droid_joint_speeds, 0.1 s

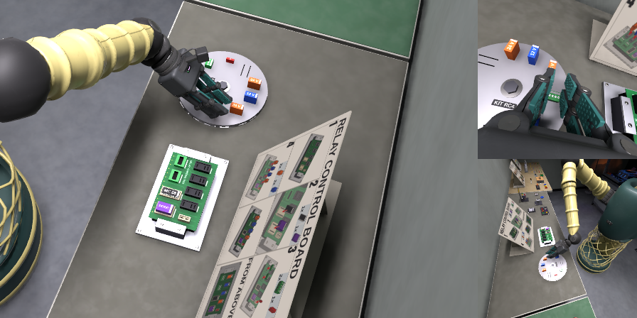R joints 126 11 44 110 63 61 123, 805 6 44, 71 -18 -68, -25 -97 0, 20. Torso joints 532. Camera 765 -838 1296, 6 49 -87, 100 2 8

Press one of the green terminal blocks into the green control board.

[0.08, 0.03, 0.03, 0.02, 0.08, 0.00, -0.08, 0.92, 0.001]
